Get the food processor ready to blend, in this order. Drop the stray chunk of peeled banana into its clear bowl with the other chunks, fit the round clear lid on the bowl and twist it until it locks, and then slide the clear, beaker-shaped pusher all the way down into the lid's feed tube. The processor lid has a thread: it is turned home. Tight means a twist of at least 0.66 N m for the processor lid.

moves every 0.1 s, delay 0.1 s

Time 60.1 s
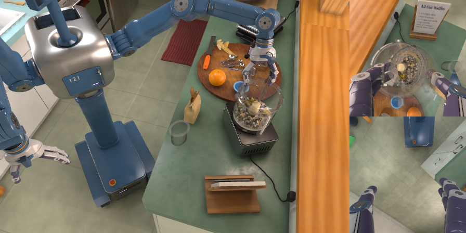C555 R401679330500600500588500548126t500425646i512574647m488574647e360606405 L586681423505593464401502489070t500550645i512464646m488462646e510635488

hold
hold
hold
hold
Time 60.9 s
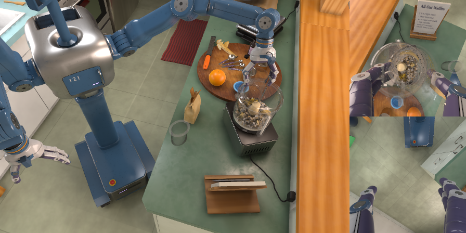C555 R401679330500600500588500548126t500425646i512574647m488574647e360606405 L586681423505593464401502489070t500550645i512464646m488462646e510635488

hold
hold
hold
hold
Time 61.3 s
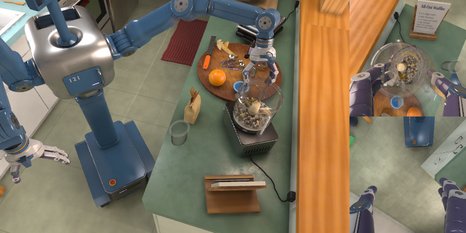C555 R401679330500600500588500548126t500425646i512574647m488574647e360606405 L586681423505593464401502489070t500550645i512464646m488462646e510635488

hold
hold
hold
hold
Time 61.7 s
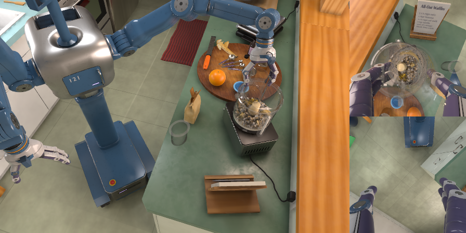C555 R401679330500600500588500548126t500425646i512574647m488574647e360606405 L586681423505593464401502489070t500550645i512464646m488462646e510635488

hold
hold
hold
L494499506500499500500
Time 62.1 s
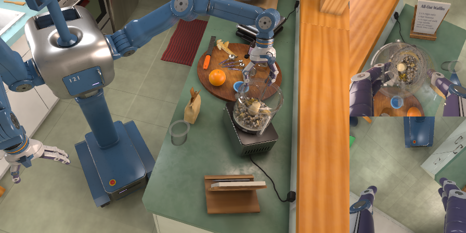C555 R401679330500600500588500548126t500425646i512574647m488574647e360606405 L586681423505593464401502489070t500550645i512464646m488462646e510635488

hold
hold
hold
L495499506t500467496i500524494m500526494
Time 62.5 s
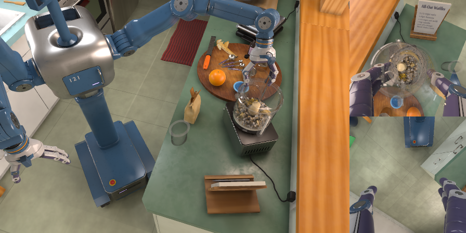C555 R401679330500600500588500548126t500425646i512574647m488574647e360606405 L586681423506593465401502488070t500550645i512464646m488462646e510635488

Lt500485500i500511498m500512498
Lt500501500i500499500m500499500
Lt500502500i500498500m500498500
Lt500504500i500496500m500496500
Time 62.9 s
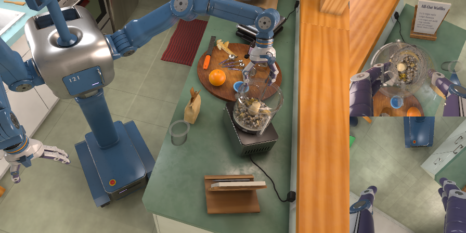C555 R401679330500600500588500548126t500425646i512574647m488574647e360606405 L586681423506593464401502488074t500552645i512462646m488460646e510635488

Lt500511500i500482500m500483500
Lt500513499i500481500m500482500
Lt500505500i500487500m500488500
Lt500497500m500496500
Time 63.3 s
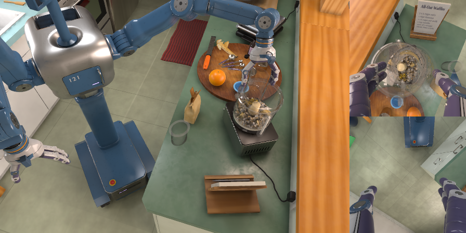C555 R401679330500600500588500548126t500425646i512574647m488574647e360606405 L586680424506593464401502488102t500563645i512444647m488444647e510635488

Lt500494500
Lt500496500
L495492506498501500500
L495481507495501499500
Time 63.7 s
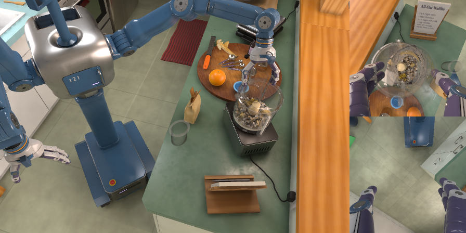C555 R401679330500600500588500548126t500425646i512574647m488574647e360606405 L586680424505593464401502489097t500558645i512444647m488443647e510635488

L495468507492500499500
L494461507491499499500t500503500i500497500m500497500
L485461502499495499500t500515500i500485500m500486500
L473468495511490498500
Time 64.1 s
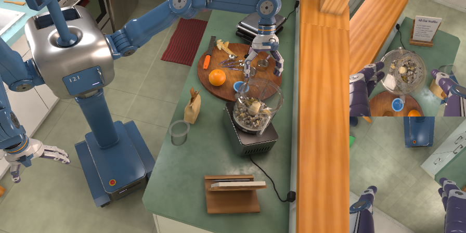C555 R401678330500600500588500548126t500425646i512574647m488574647e360606405 L585665424508590456401503487107t500563646i512438647m488438647e507631488

L459479489518489500500
L449486486519490501500
L445494488517491503500
L446500493515492504500
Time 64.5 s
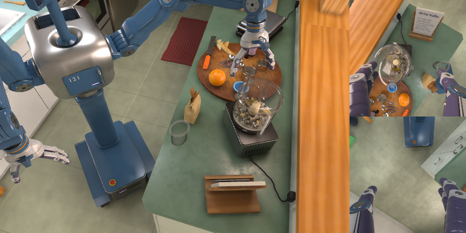C555 R400679329500600501588500548126t500425646i512574647m488574647e360606405 L568658417512597481404507475126t500572645i512429647m488429647e497620483

L447507496515493505500
L448514497515493505500
L450521497515493505500
L453527497514493506500
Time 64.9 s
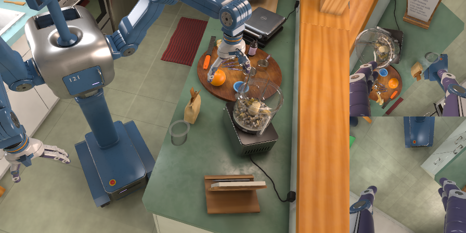C555 R401678330500600500588500548126t500425646i512574647m488574647e360606405 L547663415508600504406508467126t500573645i512429647m488429647e487613480

L457533497513493507500
L462537498511493507500
L466541499510493508500
L468543499510493508500
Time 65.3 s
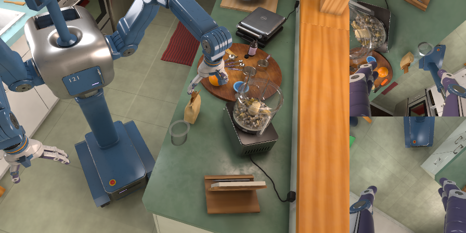C555 R401679330500600500588500548126t500425646i512574647m488574647e360606405 L530679413497598521409506459126t500573645i512429647m488429647e484612473

L471544499510493508500
L472545499509493509500
L474547500508492509500
L477548500508492509500
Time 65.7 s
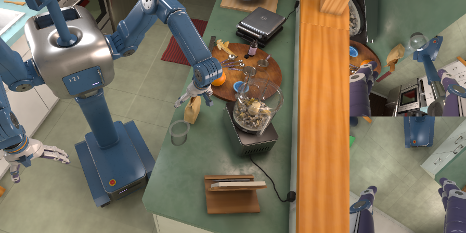C555 R401679330500600500588500548126t500425646i512574647m488574647e360606405 L519698412483593533413502451126t500573645i512429647m488429647e485616463

L479550501509492508500
L482550501509492508500
L486546501507493507500
L489541502506494505500
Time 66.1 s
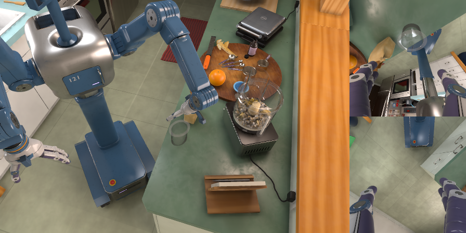C555 R401679330500600500588500548126t500425646i512574647m488574647e360606405 L511718411469585542419499442126t500573645i512429647m488429647e489626451

L493531503503496503500
L497519503501498501500
L498512503
L499512503
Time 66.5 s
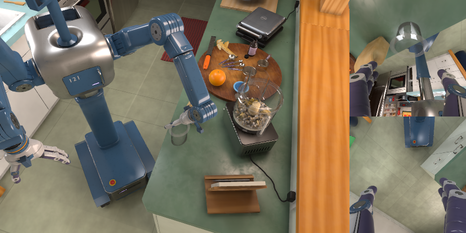C555 R401679330500600500588500548126t500425646i512574647m488574647e360606405 L509728411465583544421499439126t500573645i512429647m488429647e492631446

L499510503
L500507503
L500504502
hold
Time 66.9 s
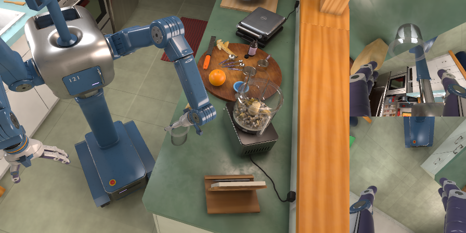C555 R401679330500600500588500548126t500425646i512574647m488574647e360606405 L509732411465583544421499439126t500573645i512429647m488429647e492633445

L499499503
hold
hold
hold
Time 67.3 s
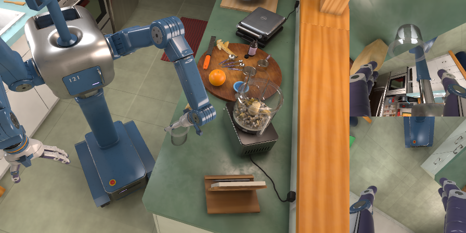C555 R401679330500600500588500548126t500425646i512574647m488574647e360606405 L509732411465583544421499439126t500573645i512429647m488429647e492633445

L501505502500497500500
L502513501501495499500
L502523501501494499500
L501528501500496499500
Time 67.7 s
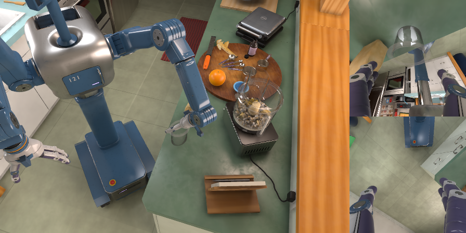C555 R401679330500600500588500548126t500425646i512574647m488574647e360606405 L509737411463583543424500435126t500573645i512429647m488429647e494637443

L500531502500497499500
L500530503
L499524503
L499516503
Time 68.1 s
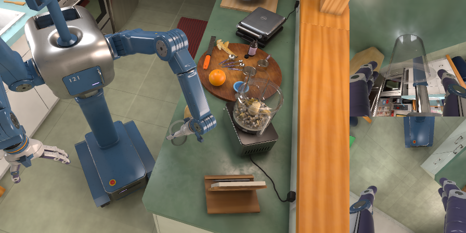C555 R401679330500600500588500548126t500425646i512574647m488574647e360606405 L510750411463583542426501433126t500573645i512429647m488429647e496644439

L499507503
hold
hold
Lt500494500i500505500m500506500
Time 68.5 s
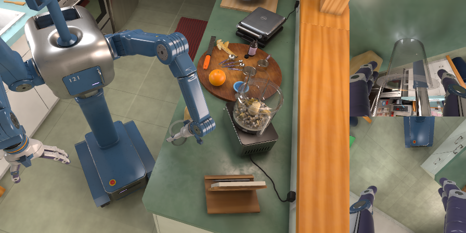C555 R401679330500600500588500548126t500425646i512574647m488574647e360606405 L510752411463583542426500433126t500573645i512429647m488429647e496645439

L500499502500500500500t500487500i500511500m500512500
Lt500488500i500511500m500512500
Lt500491500i500510500m500511500
Lt500495500i500511500m500511500
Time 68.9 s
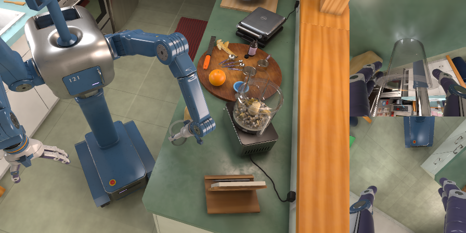C555 R401679330500600500588500548126t500425646i512574647m488574647e360606405 L510752411463583542425500433100t500559646i512441647m488443647e496645438

Lt500496500i500511500m500512500
Lt500495500i500511500m500511500
Lt500506500i500511500m500498500
Lt500496501i500503500m500505500
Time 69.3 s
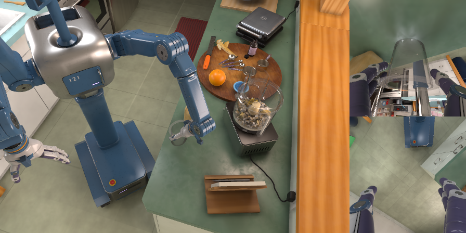C555 R401679330500600500588500548126t500425646i512574647m488574647e360606405 L510752411463583542425500433088t500558646i512454647m488450647e496645438

Lt500485501i500506500m500512500
Lt500474500i500510499m500518499
Lt500479500i500512499m500518500
Lt500478498i500520497m500523498
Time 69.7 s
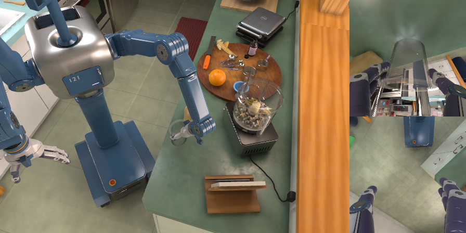C555 R401679330500600500588500548126t500425646i512574647m488574647e360606405 L510752411463583542425500433080t500551646i512456647m488453646e496645438

Lt500478498
hold
Li500518498
hold
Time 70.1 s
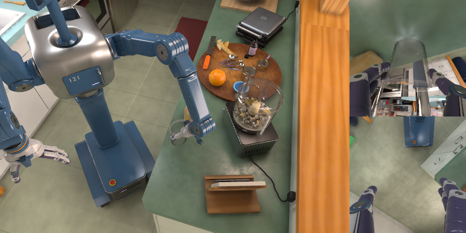C555 R401679330500600500588500548126t500425646i512574647m488574647e360606405 L510752411463583542425500433079t500551645i512457647m488454646e496645438

hold
hold
hold
L500486503
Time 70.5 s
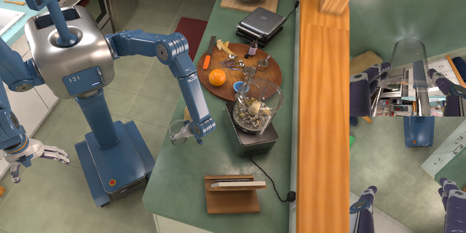C555 R401679330500600500588500548126t500425646i512574647m488574647e360606405 L510752411463583542425500433079t500551645i512457647m488454646e496645438

L501471502500501500500
L503457502500505500500
L506449502500511500500
L509448502499516499500
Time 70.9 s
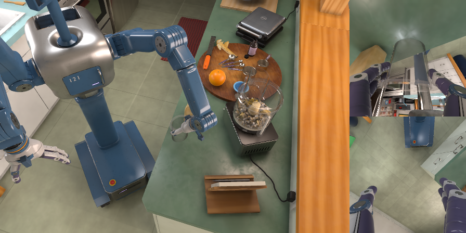C555 R401679330500600500588500548126t500425646i512574647m488574647e360606405 L511737411466583544421500439079t500551645i512457647m488454646e494637442

L511449502499519499500
L513452502500519499500
L515453502501519499500
L516454502501520499500
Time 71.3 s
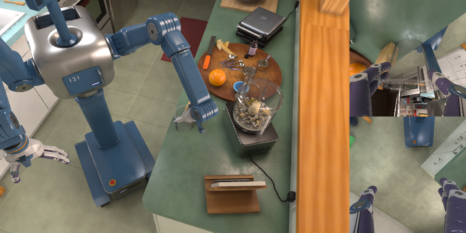C555 R401679330500600500588500548126t500425646i512574647m488574647e360606405 L517717410480584551407500463079t500551645i512457647m488454646e488628446

L517452502500520498500
L517453502500519498500
L518452502500520498500
L520452503500520498500
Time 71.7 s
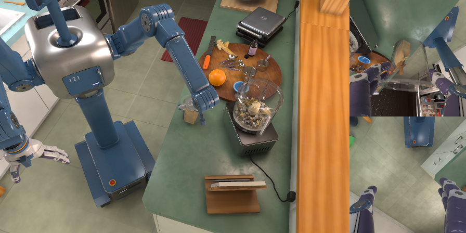C555 R401679330500600500588500548126t500425646i512574647m488574647e360606405 L525698410497585553400502491079t500551645i512457647m488454646e483622449

L520453503500519498500
L521454503500519498500
L521455503500520498500
L522456504500519499500
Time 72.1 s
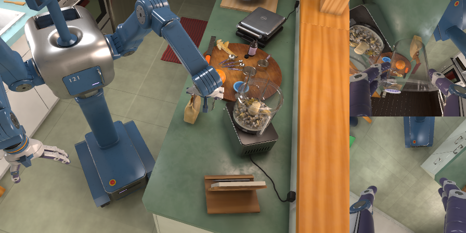C555 R401679330500600500588500548126t500425646i512574647m488574647e360606405 L535679410514585551402504519079t500551645i512457647m488454646e480617453

L523457504500519499500
L525460505500520499500
L526463506500520499500
L528465507499520499500
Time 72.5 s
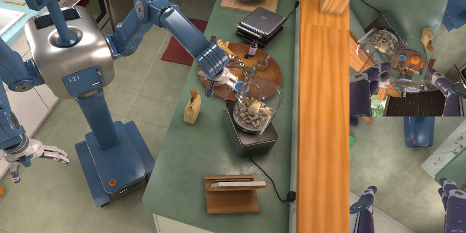C555 R401679330500600500588500548126t500425646i512574647m488574647e360606405 L546662411528585545411505546079t500551645i512457647m488454646e480616456

L528468509499520499500
L529471510500519499500
L530474511500520499500
L530479512501519499500
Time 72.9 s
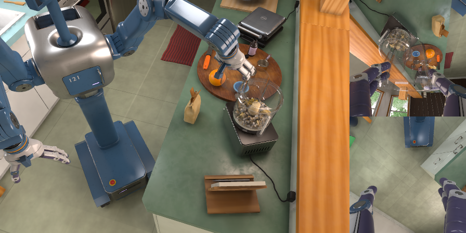C555 R401679330500600500588500548126t500425646i512574647m488574647e360606405 L559650413539585534427506568079t500551645i512457647m488454646e483616459

L531481514501520499500
L530485515501520499500
L529489517501520499500
L526492517502519498500
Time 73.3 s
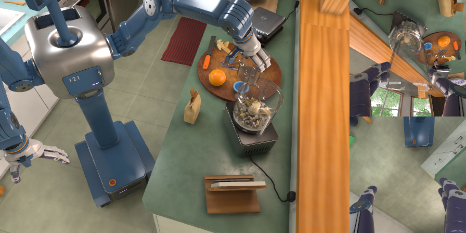C555 R401679330500600500588500548126t500425646i512574647m488574647e360606405 L573643416548585523450505586079t500551645i512457647m488454646e488618463

L524495517502519498500
L520500515502519499500
L516504514502519500500
L511508511502519500500
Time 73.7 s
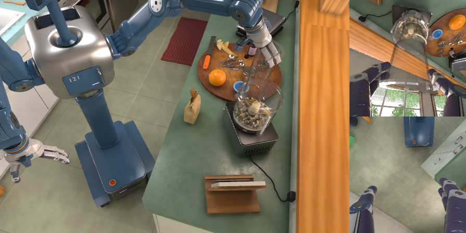C555 R401679330500600500588500548126t500425646i512574647m488574647e360606405 L583642420553584511476502597079t500551645i512457647m488454646e492619469

L506511510501518500500
L501513507501512500500
L498512506
L497511504500501501500
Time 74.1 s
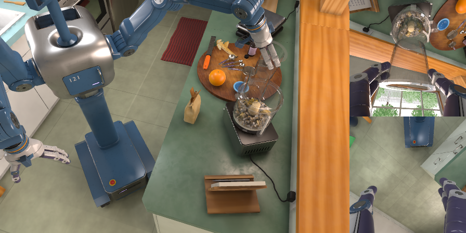C555 R401678330500600500588500548126t500425646i512574647m488574647e360606405 L586647422554584503494501600079t500551645i512457647m488454646e493618477

L496509503
L497506504
L497504505
hold
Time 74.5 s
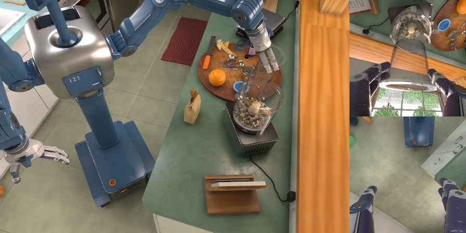C555 R401679330500600500588500548126t500425646i512574647m488574647e360606405 L586650421554584502494501600079t500551645i512457647m488454646e494618478

hold
hold
hold
hold
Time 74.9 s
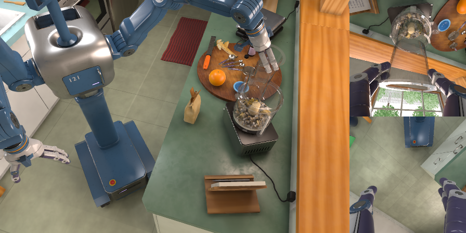C555 R401679330500600500588500548126t500425646i512574647m488574647e360606405 L586650421554584502494501600079t500551645i512457647m488454646e494618478

hold
hold
hold
hold
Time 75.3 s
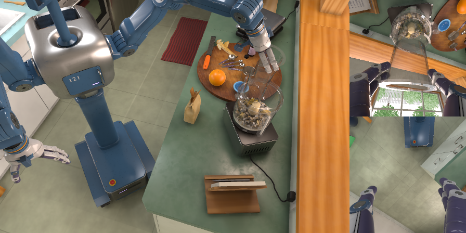C555 R401679330500600500588500548126t500425646i512574647m488574647e360606405 L586650421554584502494501600079t500551645i512457647m488454646e494618478

hold
hold
hold
hold
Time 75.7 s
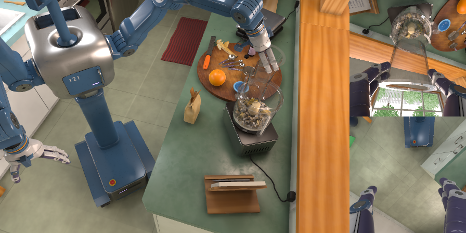C555 R401679330500600500588500548126t500425646i512574647m488574647e360606405 L586650421554584502494501600079t500551645i512457647m488454646e494618478

hold
hold
hold
hold
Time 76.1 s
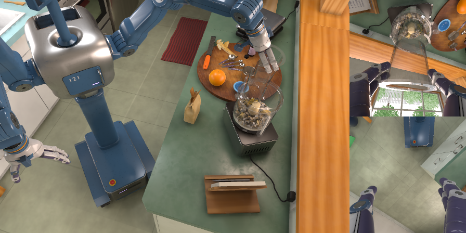C555 R401679330500600500588500548126t500425646i512574647m488574647e360606405 L586650421554584502494501600079t500551645i512457647m488454646e494618478

hold
hold
hold
hold
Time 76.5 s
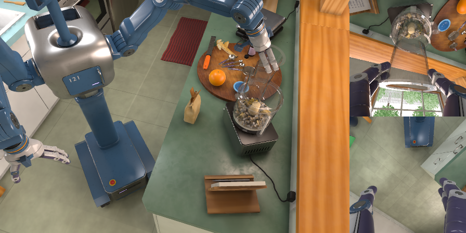C555 R401679330500600500588500548126t500425646i512574647m488574647e360606405 L586650421554584502494501600079t500551645i512457647m488454646e494618478

hold
hold
hold
hold
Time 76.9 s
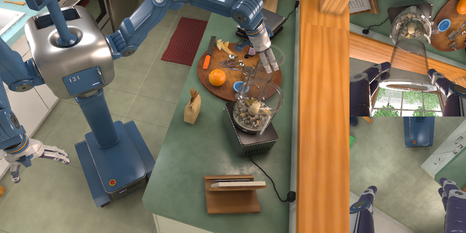C555 R401679330500600500588500548126t500425646i512574647m488574647e360606405 L586650421554584502494501600079t500551645i512457647m488454646e494618478

hold
hold
hold
hold
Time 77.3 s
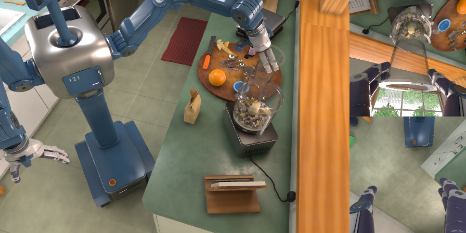C555 R401679330500600500588500548126t500425646i512574647m488574647e360606405 L586650421554584502494501600079t500551645i512457647m488454646e494618478

hold
hold
hold
hold
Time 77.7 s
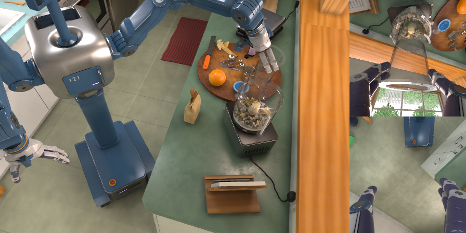C555 R401679330500600500588500548126t500425646i512574647m488574647e360606405 L586650421554584502494501600079t500551645i512457647m488454646e494618478

hold
hold
hold
hold
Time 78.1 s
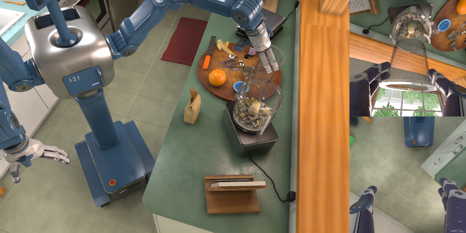C555 R401679330500600500588500548126t500425646i512574647m488574647e360606405 L586650421554584502494501600079t500551645i512457647m488454646e494618478

hold
hold
hold
hold
